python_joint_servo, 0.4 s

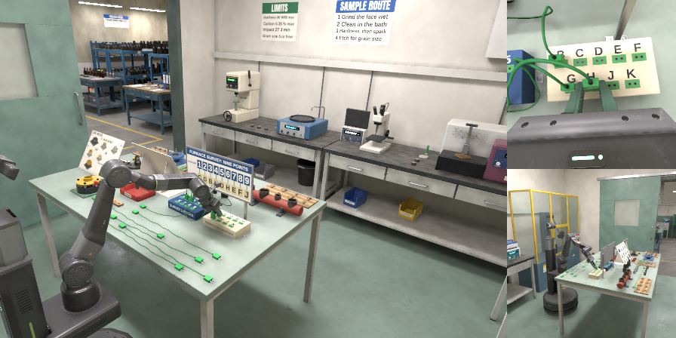R joints 15 35 65 12 47 -22, 704 -199 103, 57 1 -82, 3 -100 0, 24. Torso joints 250. Base. Camera -378 -1280 948, 73 58 -36, 63 -77 4
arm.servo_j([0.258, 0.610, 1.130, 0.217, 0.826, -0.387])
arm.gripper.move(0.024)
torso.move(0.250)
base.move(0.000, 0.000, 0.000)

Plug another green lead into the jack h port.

arm.servo_j([0.257, 0.615, 1.149, 0.223, 0.796, -0.393])
arm.gripper.move(0.000)
